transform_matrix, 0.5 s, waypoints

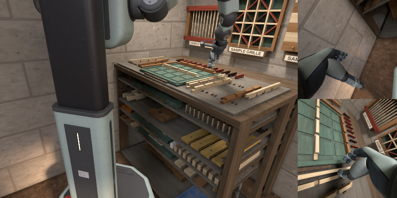R 374 -475 922, 0 -2 -100, 100 4 0, 28, tips 13 19 104, 20 60 105, 6 60 106, -8 34 55. L 156 257 491, 7 3 -100, -90 -42 -8, 81, tips 13 10 103, 18 -89 104, 3 -89 105, -11 -90 102. Base. Camera -657 -378 1150, 89 21 -40, 24 -97 3
right matrix: -0.045 0.999 0.003 0.374 0.999 0.045 -0.016 -0.475 -0.016 0.003 -1.000 0.922; gripper: 0.028; thumb: 0.013 0.019 0.104; index: 0.020 0.060 0.105; middle: 0.006 0.060 0.106; ring: -0.008 0.034 0.055
left matrix: 0.421 -0.905 0.068 0.156 -0.907 -0.420 0.034 0.257 -0.002 -0.075 -0.997 0.491; gripper: 0.081; thumb: 0.013 0.010 0.103; index: 0.018 -0.089 0.104; middle: 0.003 -0.089 0.105; ring: -0.011 -0.090 0.102
base: 0.000 0.000 0.000

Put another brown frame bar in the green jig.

right matrix: -0.577 0.816 0.003 0.221 0.816 0.577 0.002 -0.549 0.000 0.003 -1.000 0.923; thumb: 0.013 0.018 0.104; index: 0.020 0.059 0.105
left matrix: 0.421 -0.905 0.067 0.156 -0.907 -0.420 0.034 0.257 -0.003 -0.075 -0.997 0.491
